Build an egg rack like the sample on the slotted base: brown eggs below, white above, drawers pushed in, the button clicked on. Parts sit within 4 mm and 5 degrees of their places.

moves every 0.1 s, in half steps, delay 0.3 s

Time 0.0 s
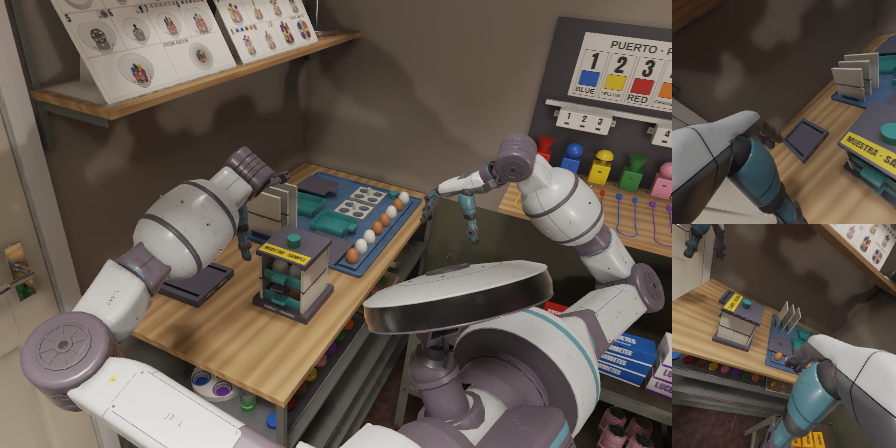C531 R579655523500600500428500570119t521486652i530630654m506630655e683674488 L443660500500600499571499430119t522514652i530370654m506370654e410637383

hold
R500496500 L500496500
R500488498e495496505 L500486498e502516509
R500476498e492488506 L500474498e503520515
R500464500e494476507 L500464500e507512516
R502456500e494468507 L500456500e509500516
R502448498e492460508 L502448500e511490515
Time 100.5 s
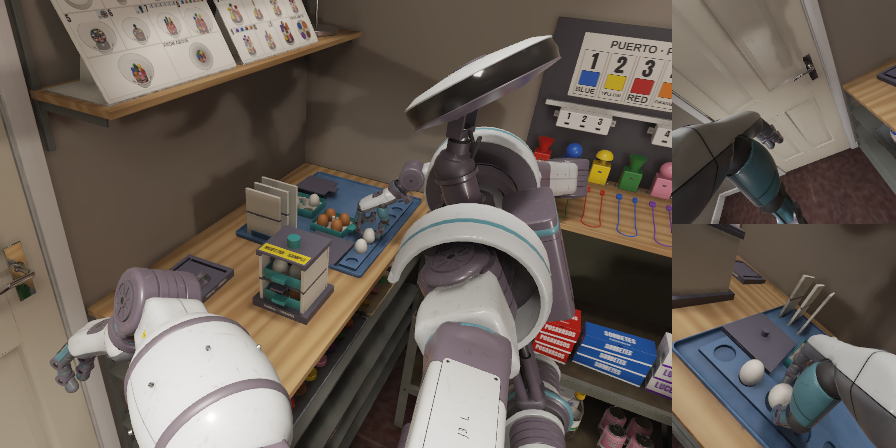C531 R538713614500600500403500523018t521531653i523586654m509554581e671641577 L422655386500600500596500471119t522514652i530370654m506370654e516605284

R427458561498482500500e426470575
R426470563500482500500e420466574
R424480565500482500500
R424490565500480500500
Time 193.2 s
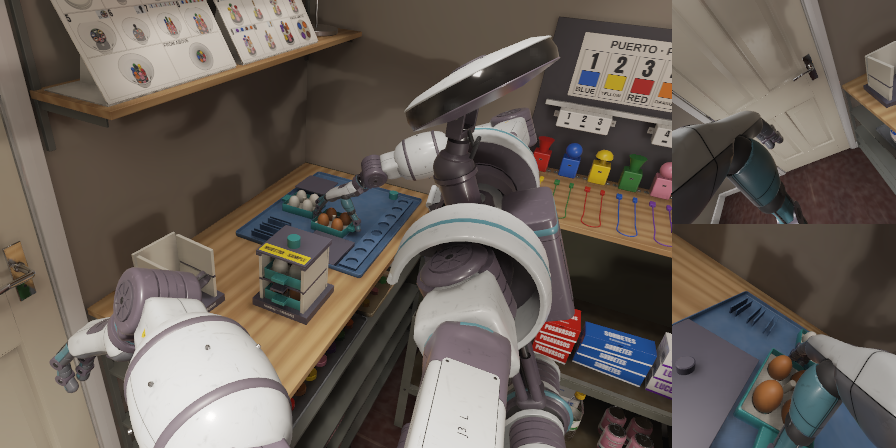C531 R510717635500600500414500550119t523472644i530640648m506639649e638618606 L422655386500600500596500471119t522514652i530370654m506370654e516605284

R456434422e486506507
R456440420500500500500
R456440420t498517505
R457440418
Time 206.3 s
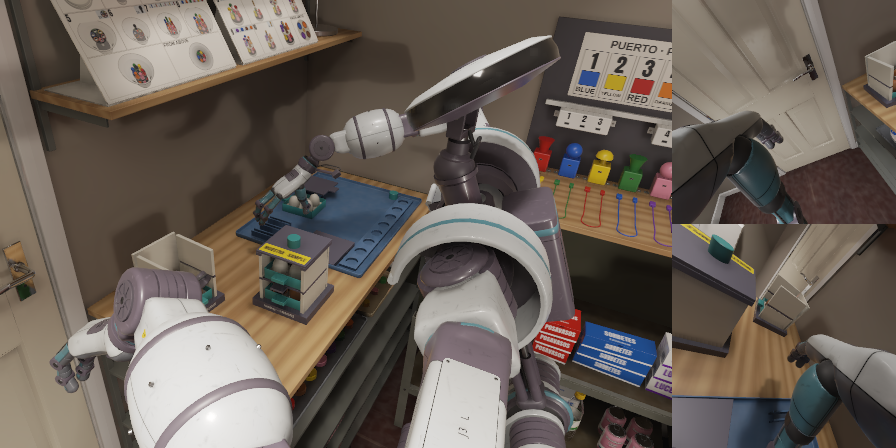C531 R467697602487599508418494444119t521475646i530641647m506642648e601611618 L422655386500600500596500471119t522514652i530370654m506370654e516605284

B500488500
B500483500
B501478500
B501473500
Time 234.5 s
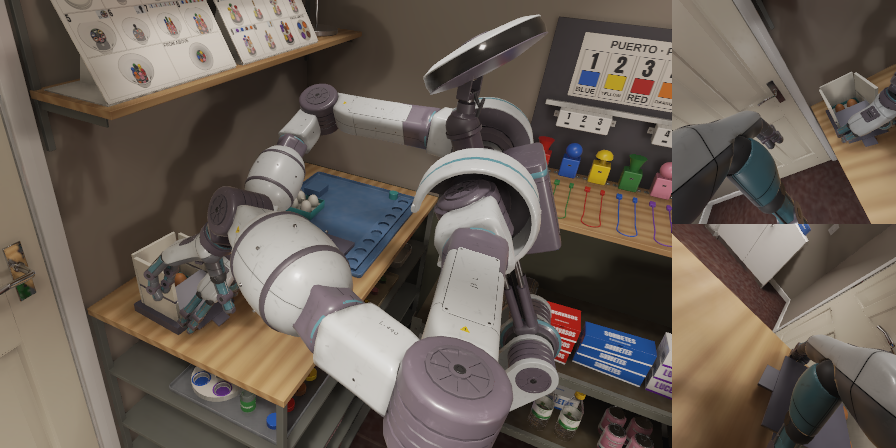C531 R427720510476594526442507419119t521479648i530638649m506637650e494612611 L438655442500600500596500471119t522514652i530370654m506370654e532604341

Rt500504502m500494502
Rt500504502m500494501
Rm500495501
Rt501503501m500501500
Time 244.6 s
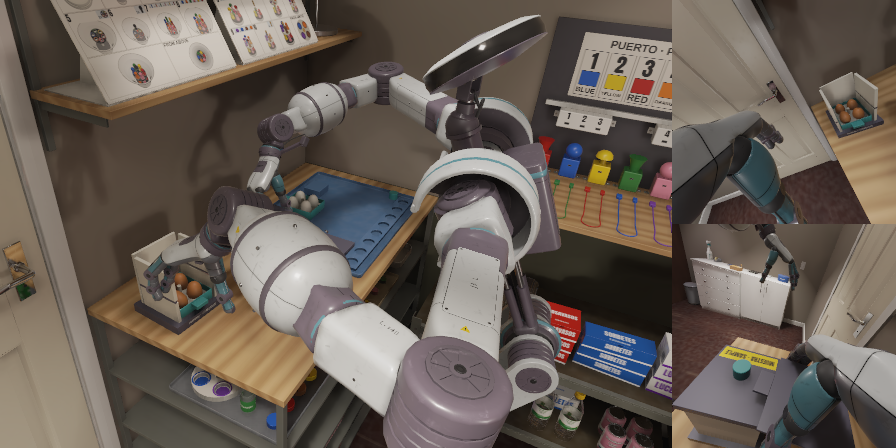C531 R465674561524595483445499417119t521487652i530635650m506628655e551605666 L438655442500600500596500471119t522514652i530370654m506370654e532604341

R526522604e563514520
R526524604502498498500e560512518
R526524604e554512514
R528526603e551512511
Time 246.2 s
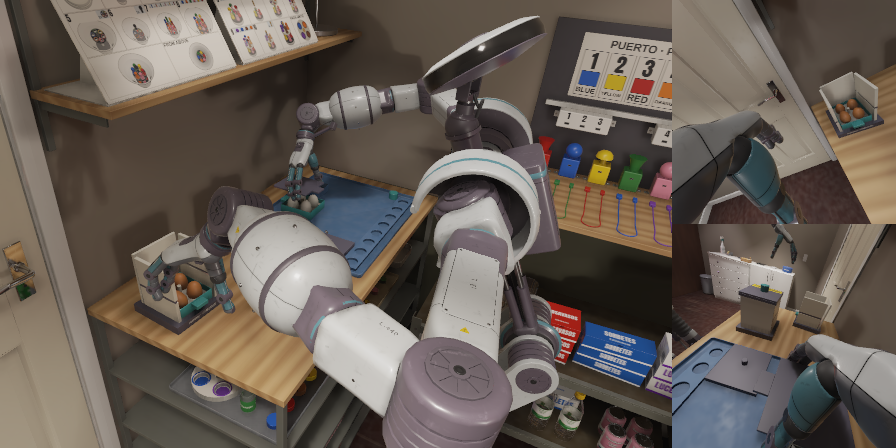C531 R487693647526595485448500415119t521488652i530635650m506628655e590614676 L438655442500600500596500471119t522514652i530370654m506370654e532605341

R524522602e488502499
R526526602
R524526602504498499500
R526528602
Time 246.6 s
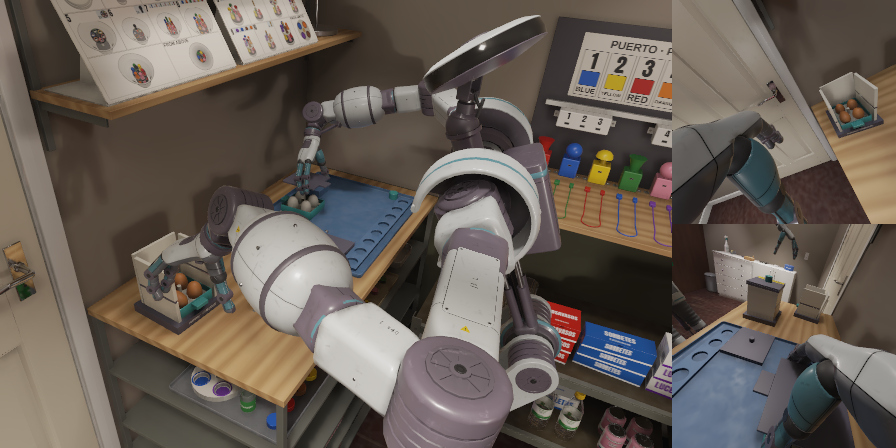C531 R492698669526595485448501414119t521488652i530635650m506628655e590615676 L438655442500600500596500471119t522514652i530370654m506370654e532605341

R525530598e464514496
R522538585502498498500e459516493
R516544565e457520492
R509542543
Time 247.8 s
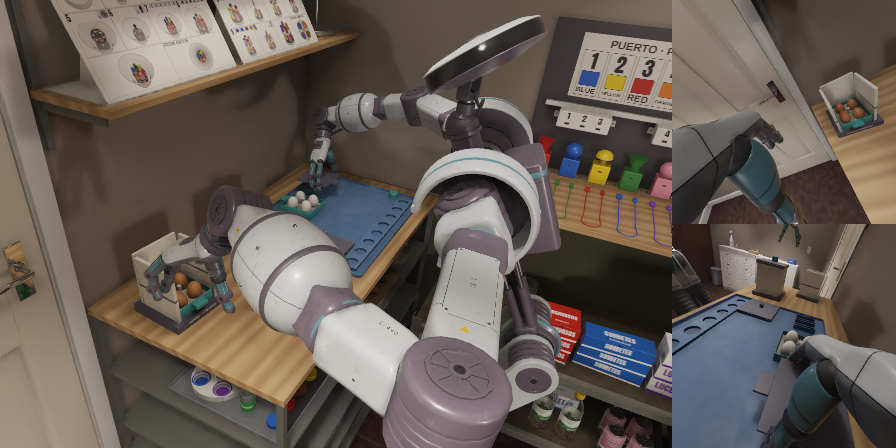C531 R501713703527595487450502414119t522488652i530635650m506628655e578623673 L438655442500600500596500471119t522514652i530370654m506370654e532605341

R500520500
R500514500
R500512500
R498510500
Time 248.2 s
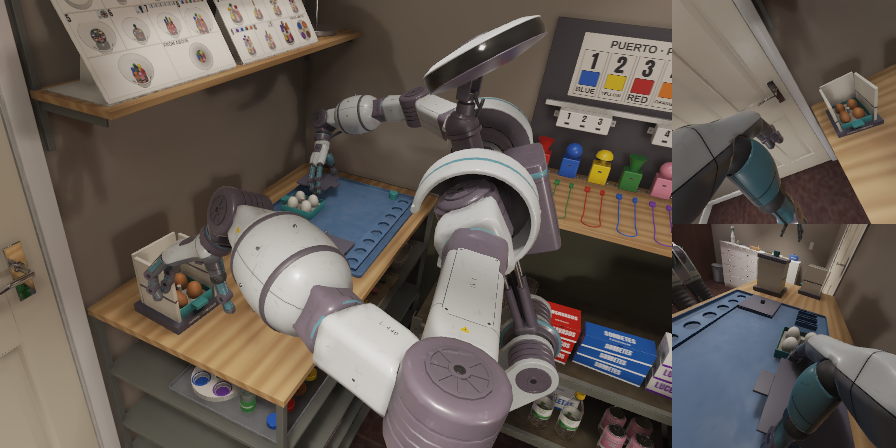C531 R501717704528595489451505413119t522488652i530635650m506628655e576625673 L438655442500600500596500471119t522514652i530370654m506370654e532605341

R500508500
R500506500
Rt500506502i500496502m500498500
Rt500502501i500499501m500499500
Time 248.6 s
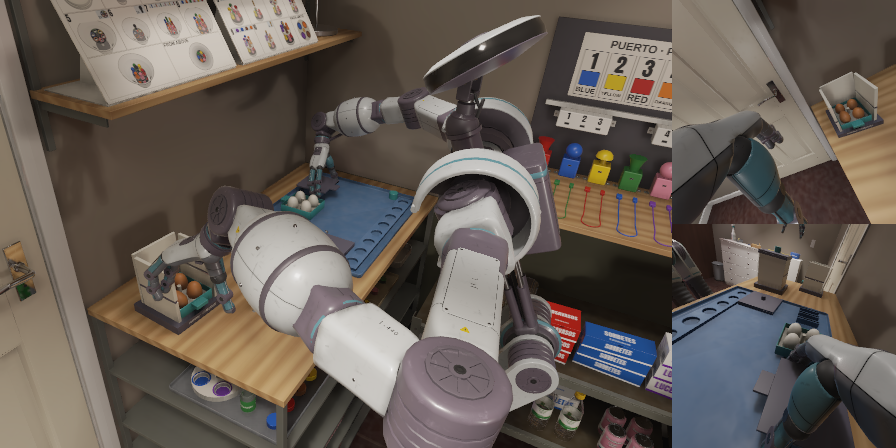C531 R501720703528596490451505413119t522488652i530635650m506628655e575626672 L438655442500600500596500471119t522514652i530370654m506370654e532605341

Rt500501500i500500499m500501500
Rt500501500i500500499
Rt501500500i500501499m500501500
Rt500499500m500501499
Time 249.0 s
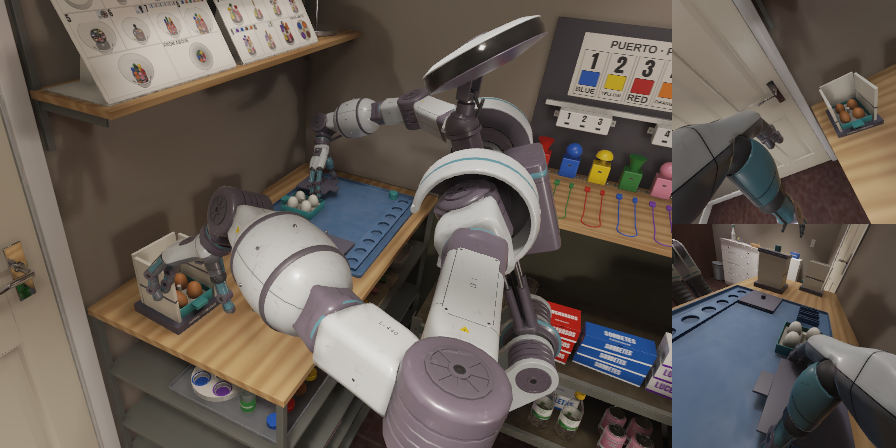C531 R501720703528596490451505413119t521486652i530636650m506628655e575626672 L438655442500600500596500471119t522514652i530370654m506370654e532605341

Rt500497499i500503498m500504498
Rt500494497i500507495m500507496
Rt500488494i500511493m500510495
Rt500491494i500509494m500508495
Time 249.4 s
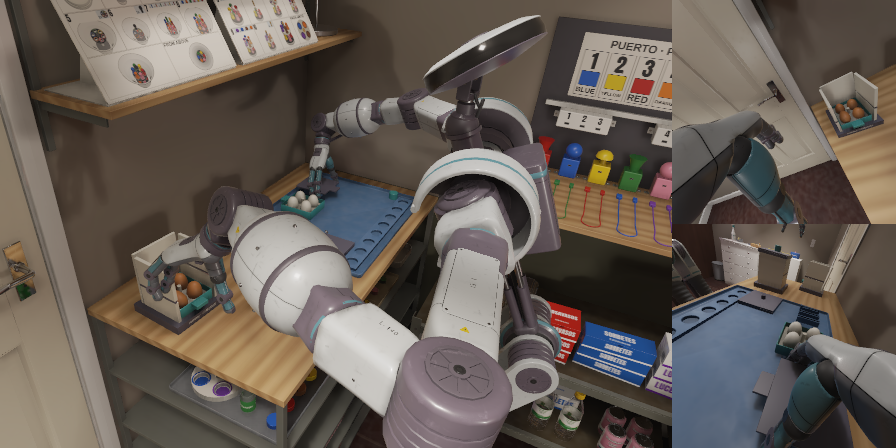C531 R501720703528596490451505413119t522485652i530637649m506630654e575626672 L438655442500600500596500471119t522514652i530370654m506370654e532605341

hold
Ri500501500
Ri500499501
Ri500497502
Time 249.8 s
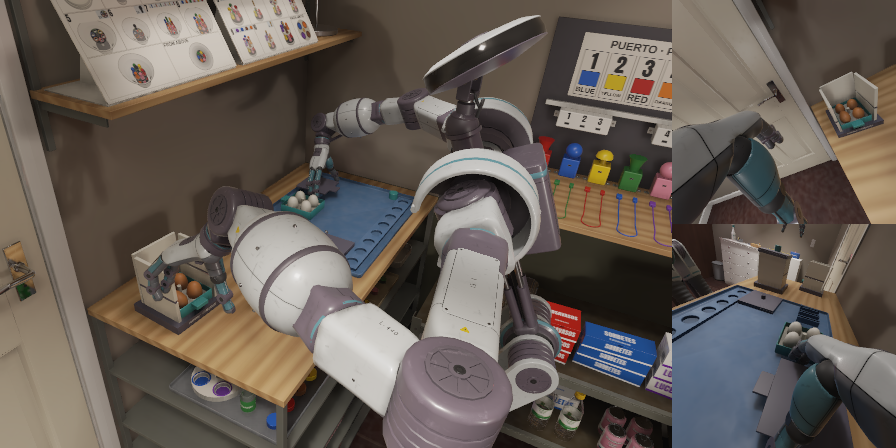C531 R501720703528596490451505413119t522475646i530647642m506640649e575626672 L438655442500600500596500471119t522514652i530370654m506370654e532605341

Ri500497502
Rt500501501i500497502
Ri500497502
Ri500497502
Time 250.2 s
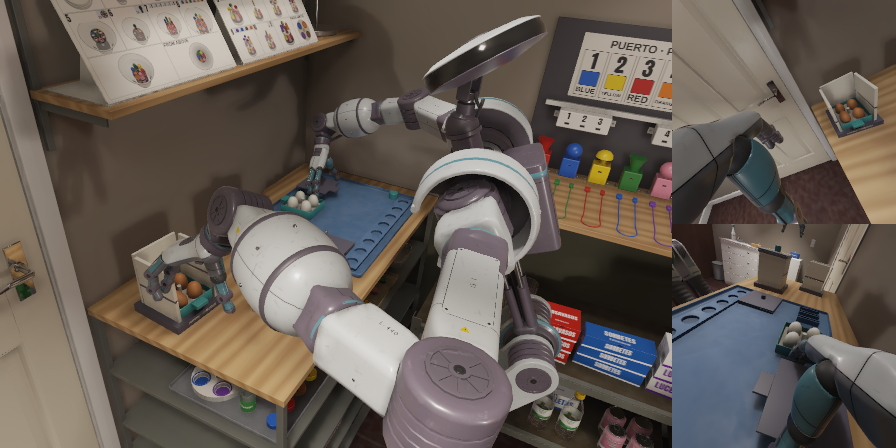C531 R501720703528596490451505413119t522474645i530645643m506641648e575626672 L438655442500600500596500471119t522514652i530370654m506370654e532605341

Ri500497502
Ri500498502
R500496500
R500482500
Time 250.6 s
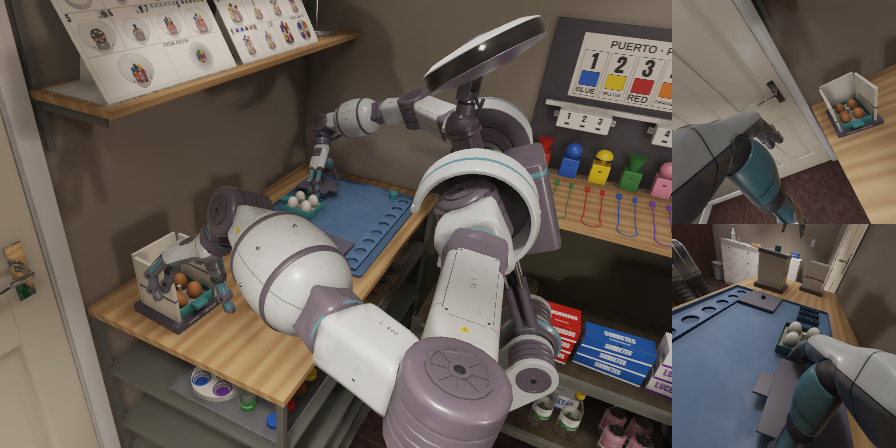C531 R501720703528596490451505413119t522475646i530642646m506641648e575626672 L438655442500600500596500471119t522514652i530370654m506370654e532605341

R498464500
R496452501
R496448501e509476504
R498458502e505476503
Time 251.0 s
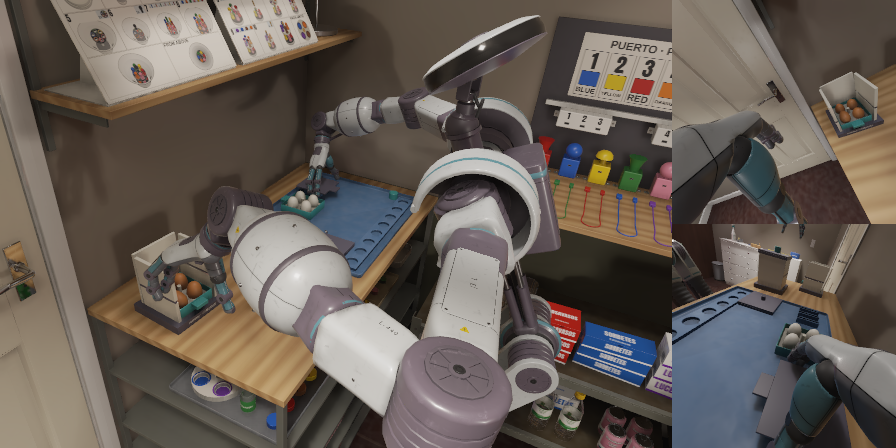C531 R501717704528596490451505413119t522476646i530641647m506641648e577625673 L438655442500600500596500471119t522514652i530370654m506370654e532605341

R500470502
hold
R500496500
hold
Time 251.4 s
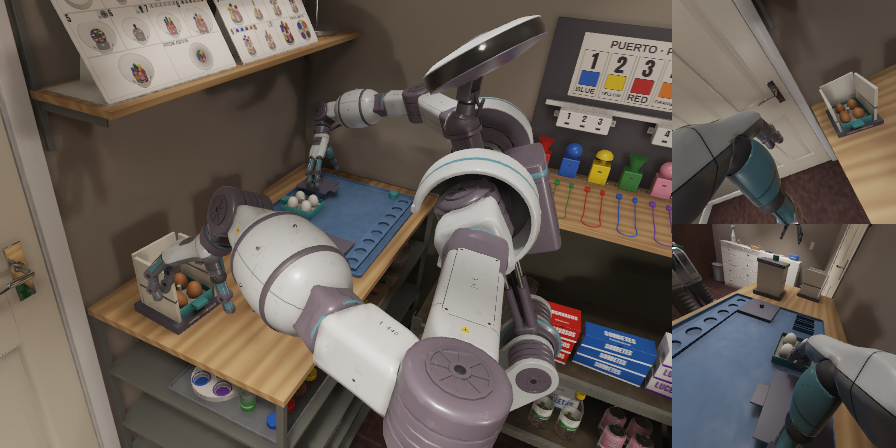C531 R500708704527596490451505413119t522476646i530641647m506641648e579620674 L438655442500600500596500471119t522514652i530370654m506370654e532605341

R498500500
hold
Rt500501501i499498501m500492501
Rt500504503i496495503m500465498
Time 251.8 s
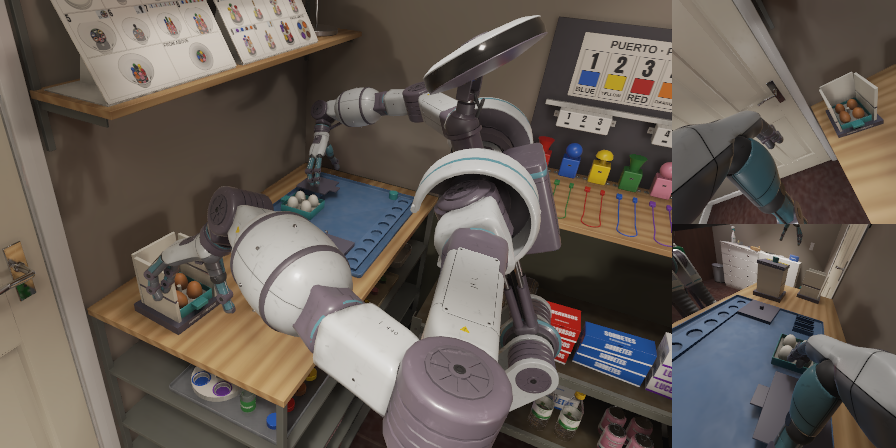C531 R500707704527596490451505413119t522476646i530641647m506641648e579620674 L438655442500600500596500471119t522514652i530370654m506370654e532605341

Rt500508505i494491505m501431478
Rt500510505i494489505m502428453
Rt500509504i496493503m503455454
Rt500504502
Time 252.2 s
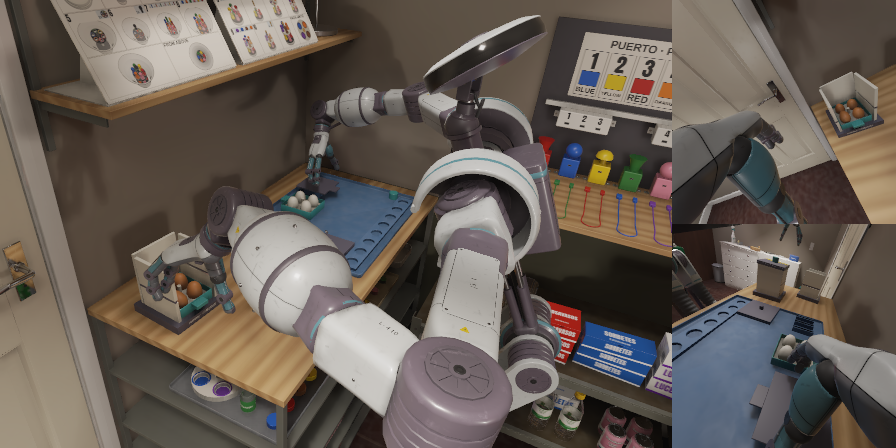C531 R500707704528596490451505413119t522479649i526637650m506601644e578620674 L438655442500600500596500471119t522514652i530370654m506370654e532605341

hold
Rm500498493
R499498496t500503501i500498500
R489492477500504500500t500507502i499495502
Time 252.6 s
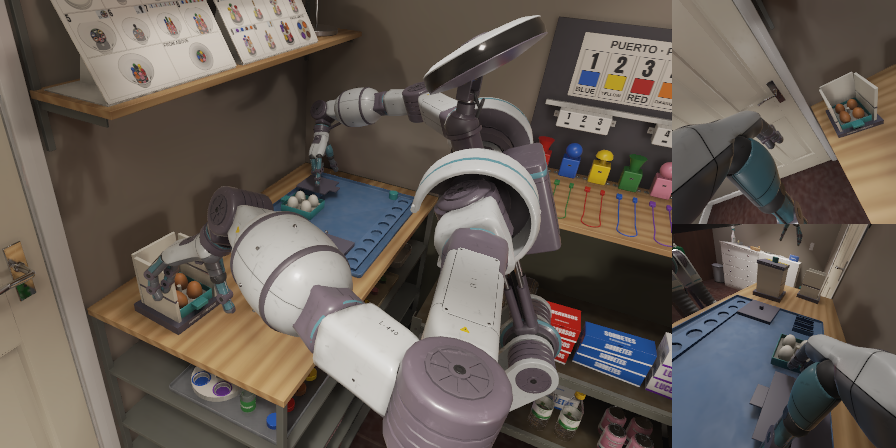C531 R500707704528596490451505413086t521486652i522630653m509556598e578620674 L438655442500600500596500471119t522514652i530370654m506370654e532605341

R475484455500506500500t500509501i499493501
R463478430500510502500t500510500i500491501
R454474412499514504500t500510500i500490501e529482507
R450474405499516504500t500510500i500490500e528480504
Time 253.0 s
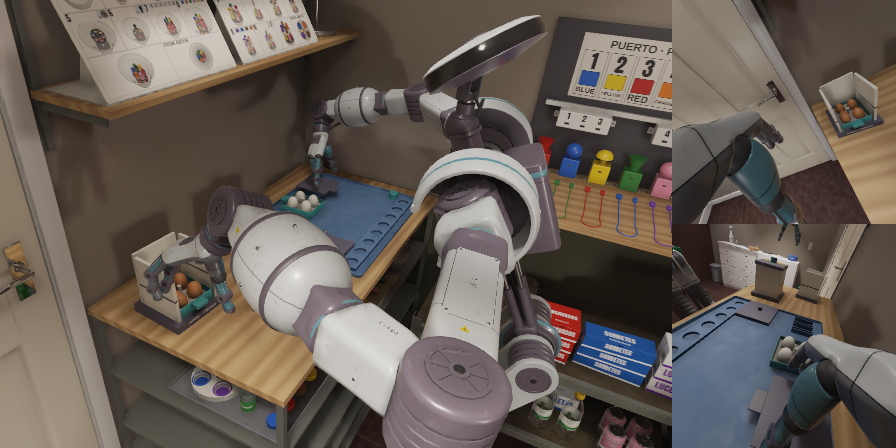C531 R496705697528596489448505415073t522495654i521623654m508554593e581619674 L438655442500600500596500471119t522514652i530370654m506370654e532605341

R448476402499516504500t500511500i500490500e522484503
R448478402499516504500t500511500i500489500e514490503
R448478404499516504500t500511500i500490500e508492502
R448478404499514504500t500510500i500489500e500490500
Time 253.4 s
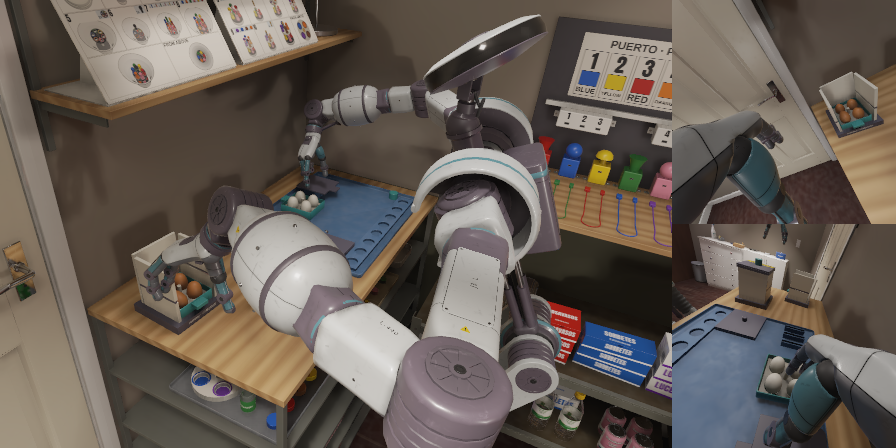C531 R487701680525596487440505420056t522506654i521611655m508554593e585616675 L438655442500600500596500471119t522514652i530370654m506370654e532604341

R448480402499514504500t500509500i500489500
R449480400499516504500t500498500i500499500
R448480402499516504500t500503500i501496500m500500498
R448478402499516506500t499500500i500498500m501500500e484490498
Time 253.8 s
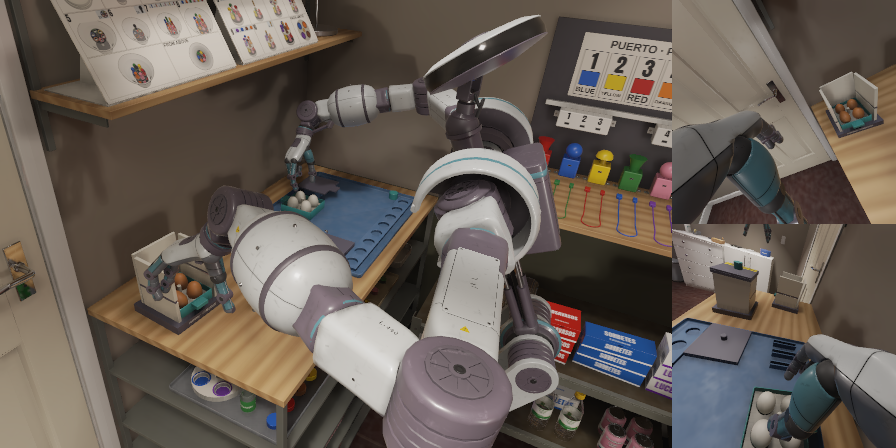C531 R477696660522596485432505426037t522519653i522597655m508554593e585614675 L438654442500600500596500471119t522514652i530370654m506370654e532604341

R450480403499516506500t500504500i500495500m500500501e478486497
R448480402499516504500t500500499i499500500m500500501e472488496
R448478402499514504500t500505499i500496499m500500499e464488494
R448480402499514504500t500501500i500499500m499500500e461488493
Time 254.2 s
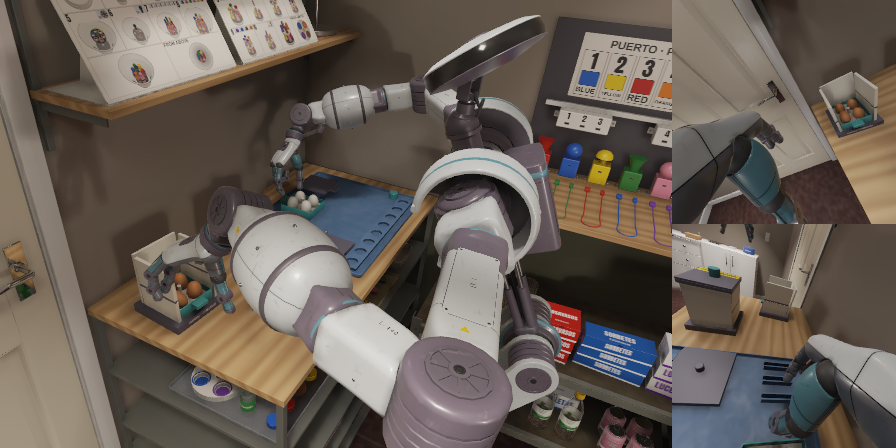C531 R466692640518597483424503435034t521520654i522594655m509554593e582612675 L438655442500600500596500471119t522514652i530370654m506370654e532605341

R448478402499516504500m500500501e457484490
R450482403499516504500t500504500i500496500m500500499e450482487
R448478402499516504500t500501500i499500500m501500500e450478487
R449482400499514504500t500501500i500501500e440478482
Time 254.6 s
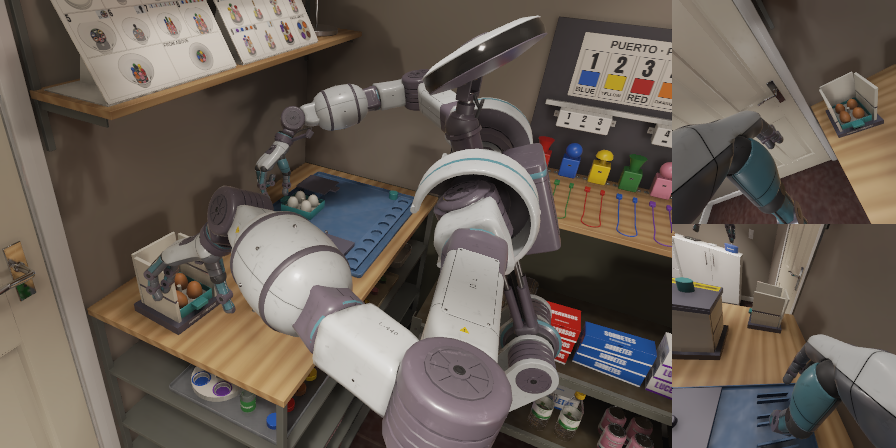C531 R455688619515597482418502443031t521522653i522592655m508554593e573609673 L438655442500600500596500471119t522514652i530370654m506370654e532605341

R448482402501514504500i500502500m500500501e439476480
R446474402501516506500e436468475
R452482403501516504500e431466470
R450480403499514504500e428464465
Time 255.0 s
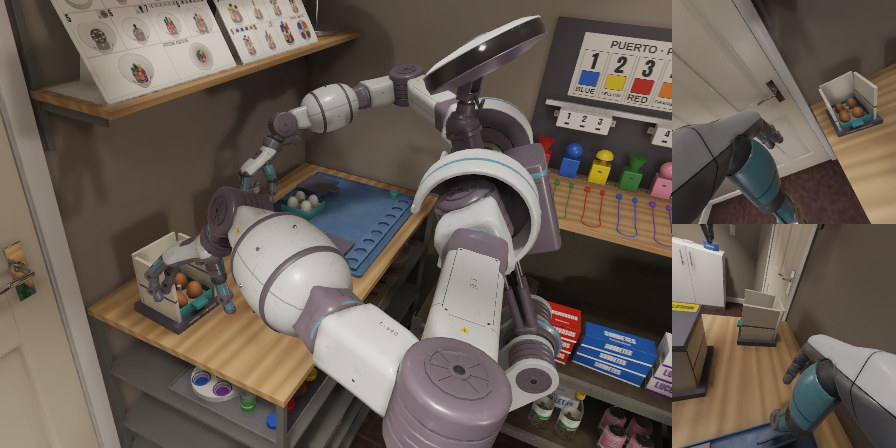C531 R444683599511597480412500452029t522524653i522592655m509554593e561604669 L438654442500600500596500471119t522514652i530370654m506370654e532605341

R450480403499514504500e421464458
R450482403502514502500e420466453
R448480402501516504500e423464450
R448480402501516504500e421468443
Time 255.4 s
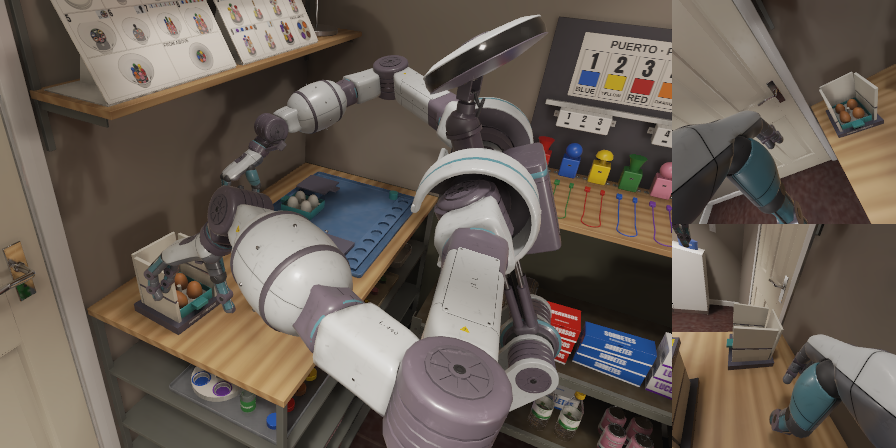C531 R434679578507597479407499462029t522524653i522592654m509554593e545597662 L438655442500600500596500471119t522514652i530370654m506370654e532605341

R451482401501514504500e423478442
R450486403501514504500e424482438
R448488402499516504500e425488434
R446490402499516504500e426494430
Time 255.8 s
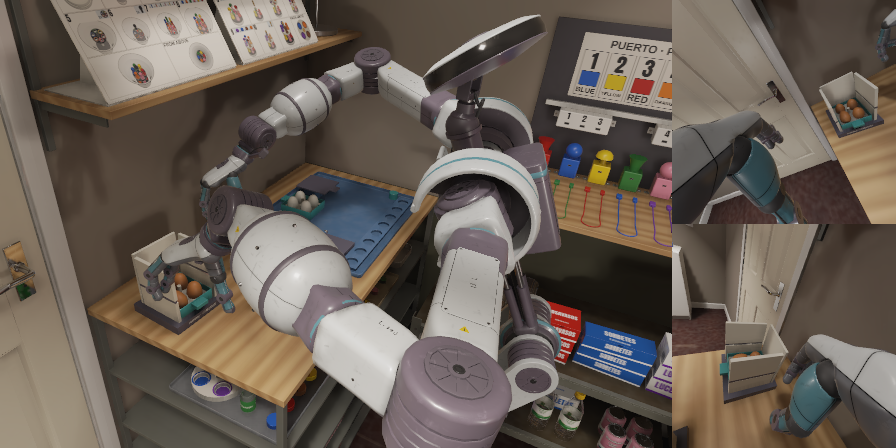C531 R423675558503598479404497472029t522524653i522592654m509554593e529591650 L438655442500600500596500471119t522514652i530370654m506370654e532605341

R449496400502516502500
R448502402502516502500
R451514407501514504500e433518423
R466542433501510504500e450530441
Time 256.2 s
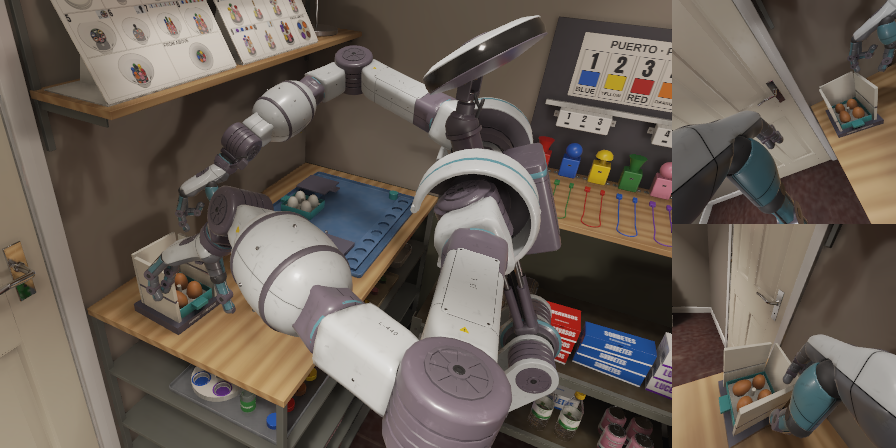C531 R412673537500598479401496483029t522524653i522592654m509554593e513589636 L438655442500600500596500471119t522514652i530370654m506370654e532605341

R483564459e467542464
R496562483e481544483
R499544494e491530494
R500522500
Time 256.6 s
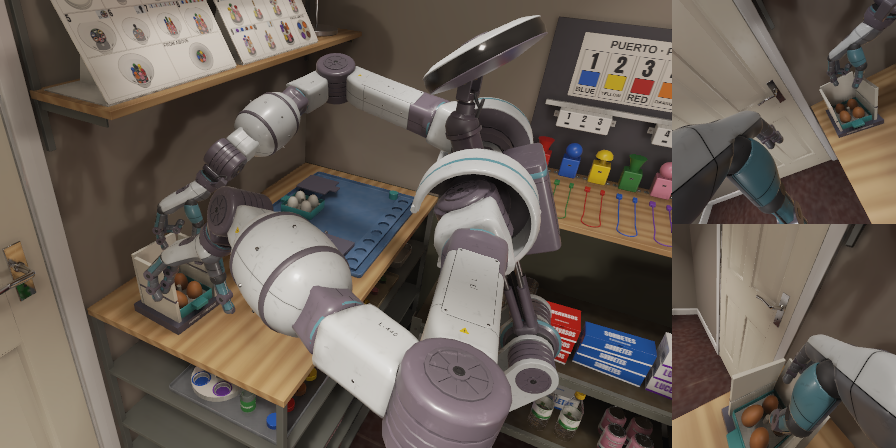C531 R405681522497598479401495490029t522524653i522592654m509554593e502595623 L438655442500600500596500471119t522514652i530370654m506370654e532605341

R500508500
hold
hold
R505520489498502498500t500498500i500502500
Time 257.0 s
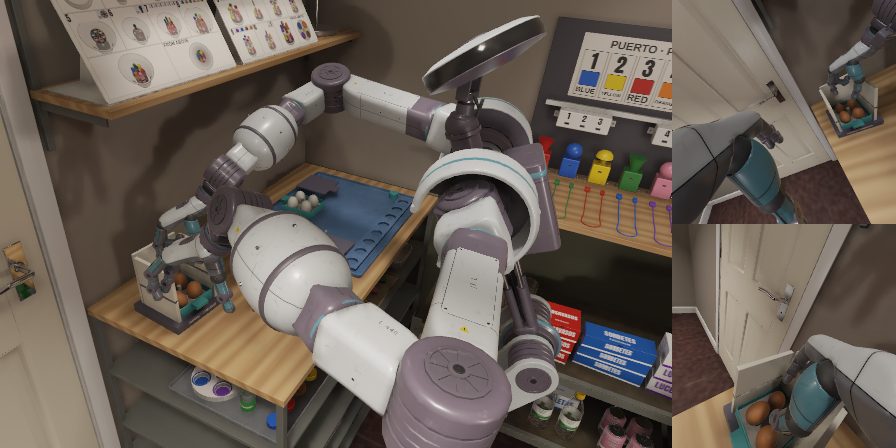C531 R405686521496598479401494490029t522524653i522592654m509554593e501599622 L438654442500600500596500471119t522514652i530370654m506370654e532605341

R507542479497502497500
R507554477497502497500e489538487
R502550484496502499500e491534488
R500548490e492532490
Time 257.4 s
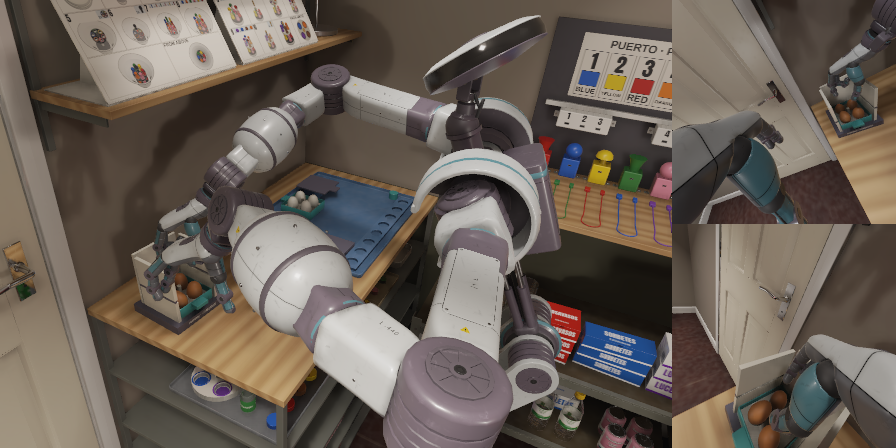C531 R406691519497598478400495491031t521522653i522594655m509554593e499602621 L438655442500600500596500471119t522514652i530370654m506370654e532605341

R497546495
R497540497
R495530497
R498520498
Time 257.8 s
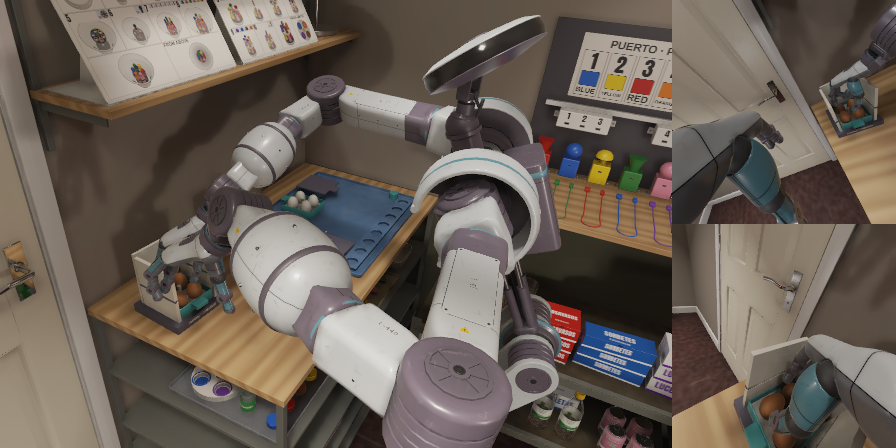C531 R406701516498597477400496492032t521522653i522594655m509554593e498609619 L438655442500600500596500471119t522514652i530370654m506370654e532605341

hold
hold
hold
hold
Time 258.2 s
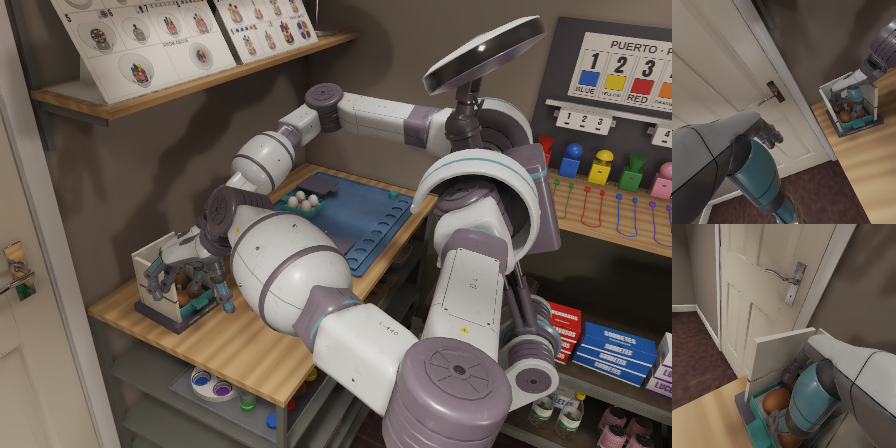C531 R405705516498597477400496492032t521522653i522594655m509554593e497613618 L438655442500600500596500471119t522514652i530370654m506370654e532605341

R498504502
R496508501502500500500
R496512499
R496512499
R498512500
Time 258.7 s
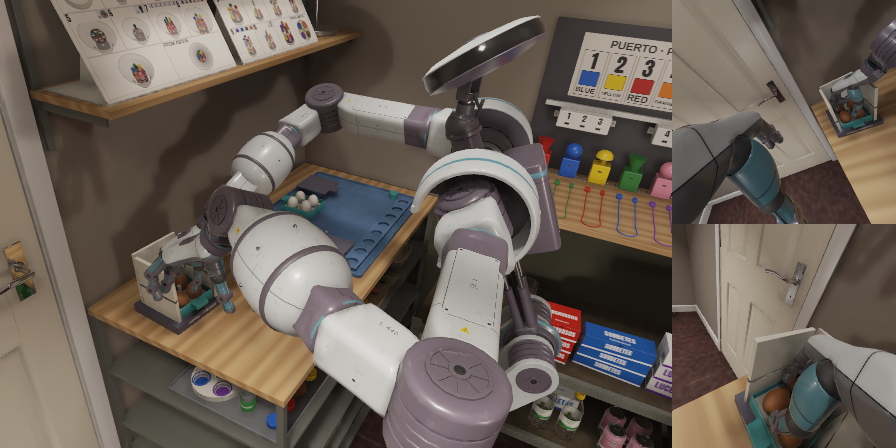C531 R405706516497597477400496492032t521522653i522594655m509554593e497613618 L438655442500600500596500471119t522514652i530370654m506370654e532605341

R498510500502500500500
R500512500e497500493
R498512500
R498512500
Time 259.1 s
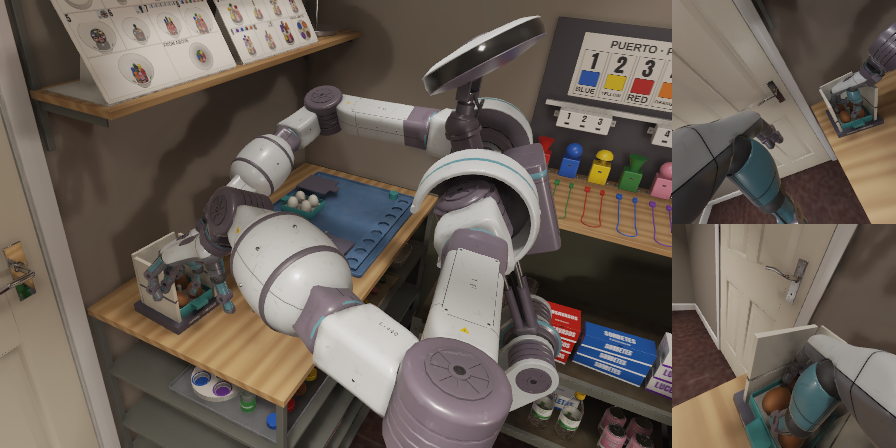C531 R404708516497597478400496492032t521522653i522594655m509554593e497615617 L438655442500600500596500471119t522514652i530370654m506370654e532605341

R500514500
R498510500
hold
R500502498
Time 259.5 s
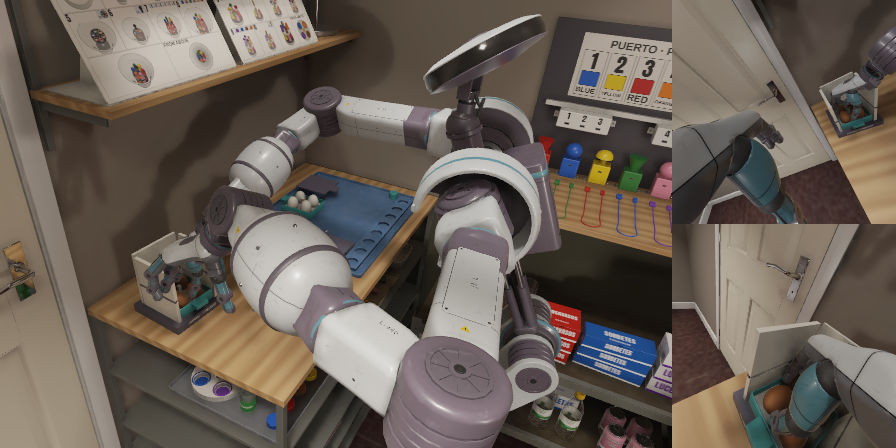C531 R404711516497598478400496492032t521522653i522594655m509554593e496616616 L438655442500600500596500471119t522514652i530370654m506370654e532604341

R500500500
hold
R500500500
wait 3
Rt500503500i500498500
Rt500505500i500496500
Rt500505500i500496500
Rt500504500i500496500
Rt500504500i500496500
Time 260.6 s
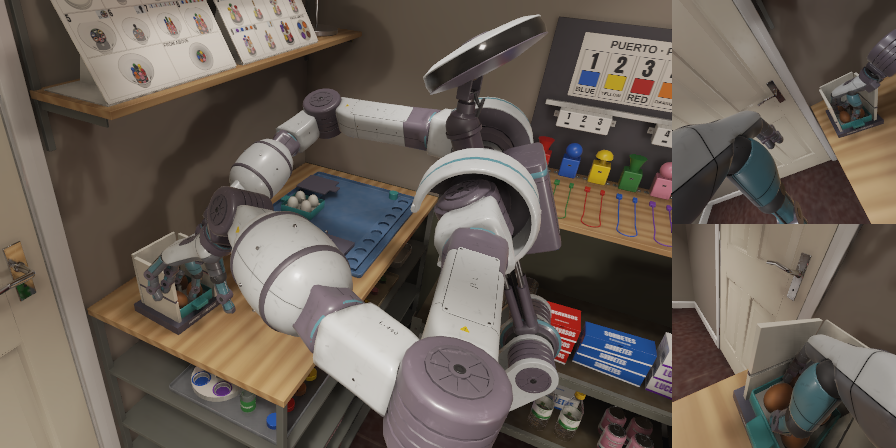C531 R404712516497598478400496492029t521524653i522592655m509554593e496616616 L438655442500600500596500471119t522514652i530370654m506370654e532604341

Ri501495500
Rt500501500i500498500
Rt500505499i501494499m500500497
Rt500509498i501491498m500499496
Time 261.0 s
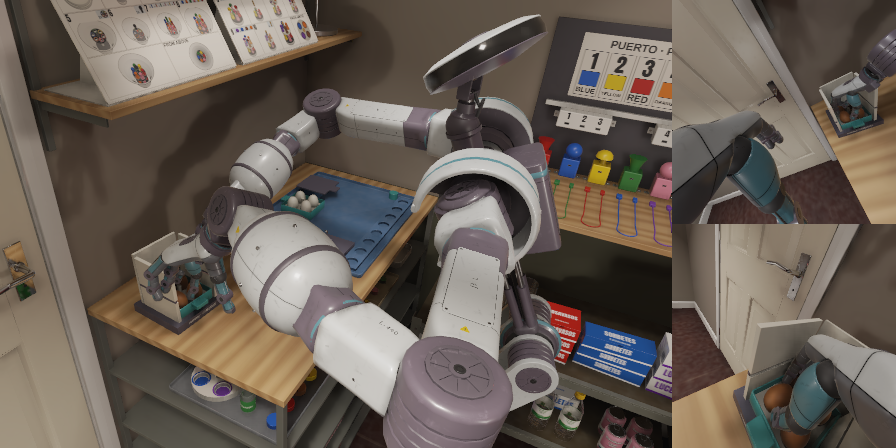C531 R404712516497598478400495492024t522528653i522589655m509554593e496616616 L438655442500600500596500471119t522514652i530370654m506370654e532604341

Rt500510498i501491498
Rt500511498i501490498m500500496
Rm500500496
Rm500500496
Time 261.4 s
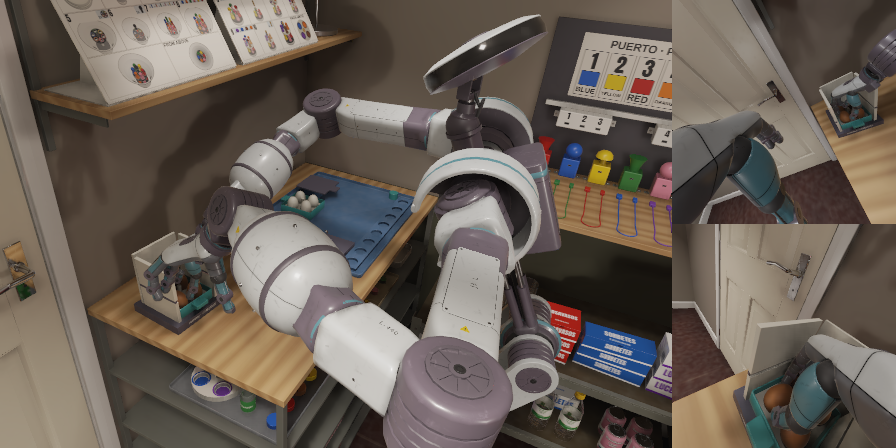C531 R404711516497598478400495492021t522529653i522587654m509554590e496616616 L438655442500600500596500471119t522514652i530370654m506370654e532604341

Rt501509499m500500496
Rm500500496
R500500498
R500494500t501509498m500501497
